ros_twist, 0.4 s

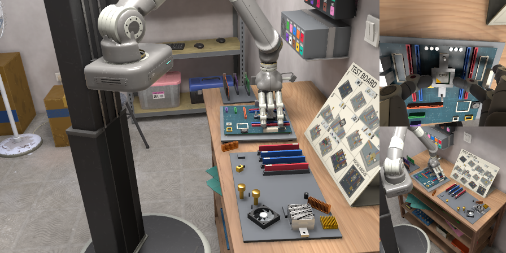R 479 287 41, 3 -9 -100, 29 -95 9, 41, tips 0 -33 158, 30 113 165, 0 31 160, -30 113 166. Base. Camera 713 -1104 717, -33 83 -46, 94 34 -7

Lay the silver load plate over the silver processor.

twist: {linear: {x: 0.000, y: 0.000, z: 0.000}, angular: {x: 0.00, y: 0.00, z: 0.00}}
gripper: {position: 0.048}
thumb: {thumb_x: 0.000, thumb_y: -0.013, thumb_z: 0.001}
index: {index_x: 0.000, index_y: 0.000, index_z: 0.000}
middle: {middle_x: 0.000, middle_y: 0.018, middle_z: 0.005}
ring: {ring_x: 0.000, ring_y: 0.000, ring_z: 0.000}
cmd_vel: {linear: {x: 0.000, y: 0.000}, angular: {z: 0.000}}
